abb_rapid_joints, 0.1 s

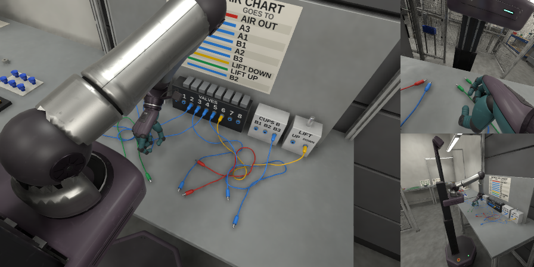R joints 16 72 34 97 146 -72 58, 339 25 943, -14 -35 -93, -97 22 6, 14, tips 17 27 106, 17 68 108, 6 43 74, -10 40 66, -21 39 59. Torso joints 882. Base. Camera -39 -272 1584, 61 23 -76, 42 -90 7
MoveAbsJ [15.6,71.5,34.4,97.4,145.6,-72.5,58.5], vmax, fine, tool0;
g_MoveTo 13.6;
Set_thumb [17.1,26.7,106.5];
Set_index [17.2,67.6,107.6];
Set_middle [6.3,43.1,74.3];
Set_ring [-9.7,40.0,66.1];
Set_little [-21.0,39.1,59.2];
Set_torso [882.4];
Set_base [0.0,0.0,0.0];

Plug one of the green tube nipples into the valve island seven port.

MoveAbsJ [20.6,71.8,34.1,102.7,147.6,-64.2,66.5], vmax, fine, tool0;
g_MoveTo 13.7;
Set_index [17.2,67.8,107.7];
Set_middle [6.3,43.2,73.7];
Set_ring [-9.7,39.7,66.0];
Set_little [-20.7,39.1,59.4];
Set_base [0.2,0.1,0.0];
